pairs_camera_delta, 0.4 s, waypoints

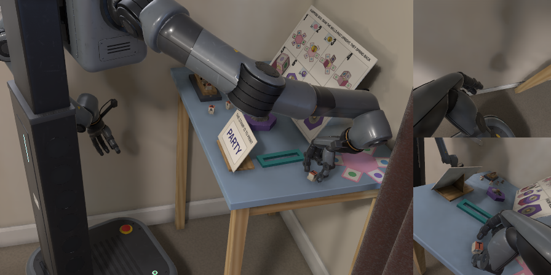R 287 91 1311, -22 85 49, -38 -53 75, 16, tips 17 24 123, 26 69 125, 6 43 75, -13 40 67. L -340 43 1805, 48 83 27, 42 5 -90, 96, tips 17 13 122, 29 -106 123, 6 -107 125, -18 -107 121. Camera 1609, 5 -82 -57

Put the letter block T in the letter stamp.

R: position x=-1 y=+1 z=+4 rotation rx=+0.0 ry=-0.4 rz=-0.3 grip=+1 thumb thumb_x=+0 thumb_y=+0 thumb_z=+0 index index_x=+0 index_y=+0 index_z=+0 middle middle_x=+0 middle_y=+0 middle_z=+0 ring ring_x=+0 ring_y=+0 ring_z=+0 | L: position x=+0 y=+0 z=+0 thumb thumb_x=+0 thumb_y=+0 thumb_z=+0 middle middle_x=+0 middle_y=+0 middle_z=+0
